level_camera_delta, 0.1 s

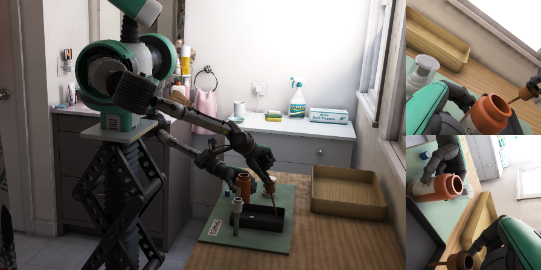R 225 528 1389, 56 82 -13, 23 0 97, 11, tips 15 27 125, 15 61 126, 7 45 62, -10 43 56, -22 41 51. L 164 615 1509, 17 33 -93, -98 0 -18, 45, tips 15 -15 124, 24 -74 125, 6 -75 125, -10 -43 56, -22 -42 51. Base. Camera 1529, 1 27 96, 100 -4 0

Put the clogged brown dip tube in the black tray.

R500524500500499498489t501518495i503480493m500500500r500499500l500500500 L500501500500500500485t503455485i497523493m499520494r500500499l501501501 B500500500
